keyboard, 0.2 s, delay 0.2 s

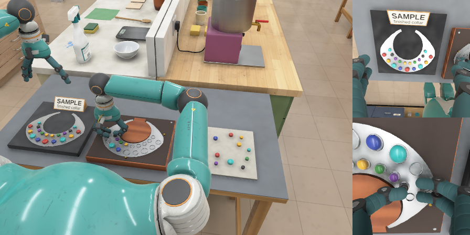R -238 720 693, 0 100 1, -99 0 12, 11, tips 0 -14 125, 12 14 131, -12 14 131. L -454 526 784, 0 100 0, 99 0 -15, 126, tips 0 75 145, 12 -74 147, -12 -74 147. Base. Camera 757, 0 67 74, 100 0 0

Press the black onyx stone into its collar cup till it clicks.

R> d2 r16 z8 thumb 0 -2 1 index 0 1 0 middle 0 1 0
